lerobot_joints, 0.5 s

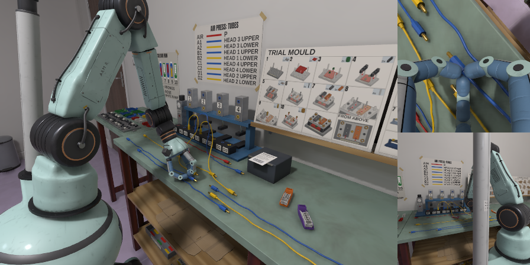R joints -17 19 138 -70 39 -19, 307 -42 17, 12 -54 -83, -17 81 -56, 6, tips 0 -12 131, 9 4 131, -10 5 131. Torso joints 202. Base. Camera -111 -610 438, 60 73 -34, 77 -64 -2
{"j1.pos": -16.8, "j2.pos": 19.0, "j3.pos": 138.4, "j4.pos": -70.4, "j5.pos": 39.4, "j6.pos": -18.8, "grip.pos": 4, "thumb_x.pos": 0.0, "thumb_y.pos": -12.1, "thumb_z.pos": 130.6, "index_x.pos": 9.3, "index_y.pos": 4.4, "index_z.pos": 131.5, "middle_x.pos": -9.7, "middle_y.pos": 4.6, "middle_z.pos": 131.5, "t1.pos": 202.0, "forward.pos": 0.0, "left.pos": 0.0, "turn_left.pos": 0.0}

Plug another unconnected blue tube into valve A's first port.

{"j1.pos": -17.0, "j2.pos": 16.5, "j3.pos": 138.5, "j4.pos": -67.6, "j5.pos": 40.4, "j6.pos": -22.4, "grip.pos": 0, "thumb_x.pos": 0.0, "thumb_y.pos": -8.1, "thumb_z.pos": 128.8, "index_x.pos": 0.5, "index_y.pos": 0.0, "index_z.pos": 126.1, "middle_x.pos": -1.6, "middle_y.pos": 1.4, "middle_z.pos": 126.4, "t1.pos": 202.1, "forward.pos": -0.2, "left.pos": -0.2, "turn_left.pos": 0.0}
